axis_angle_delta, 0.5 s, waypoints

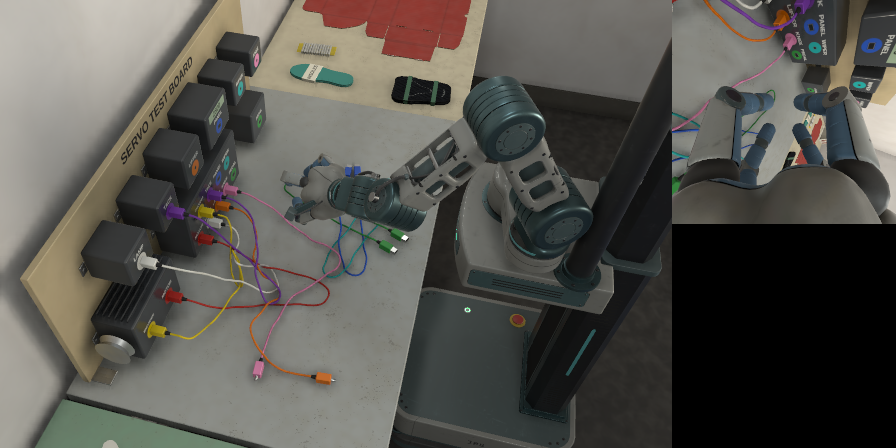R 501 117 974, 61 -54 -59, -16 -81 57, 44, tips 0 -32 157, 31 0 157, 0 31 158, -31 0 158. Base. Camera 223 992 1932, 15 -63 -76, -97 -24 1

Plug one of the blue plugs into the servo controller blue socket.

position: -10.3 -16.1 -7.9; rotation: -0.10 -0.05 -0.99 32.8; gripper: 4.4; thumb: 0.0 0.0 0.0; index: -0.1 0.0 0.0; middle: 0.0 0.0 -0.1; ring: 0.0 0.0 0.0
base: 0.0 0.0 0.0
